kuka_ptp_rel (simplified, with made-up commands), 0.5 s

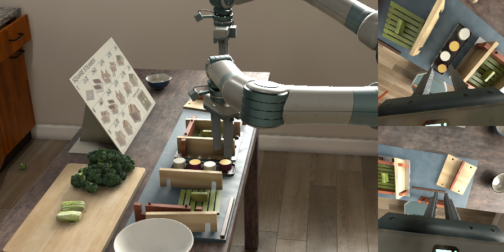R joints 115 40 -108 91 -71 89 47, 646 -267 175, 1 0 -100, 0 -100 0, 20. L joints 104 35 -101 105 100 -84 -69, 585 157 85, 0 0 -100, 67 -75 0, 49. Torso joints 624. Base. Camera 303 1793 976, 20 -88 -44, -98 -20 -5

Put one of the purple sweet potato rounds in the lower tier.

R: PTP_REL {A1 -0.67, A2 1.25, A3 -0.12, A4 0.34, A5 -0.65, A6 -0.44, A7 -0.86}
L: PTP_REL {A1 -0.96, A2 -0.61, A3 -0.32, A4 0.34, A5 -1.00, A6 0.76, A7 2.51}
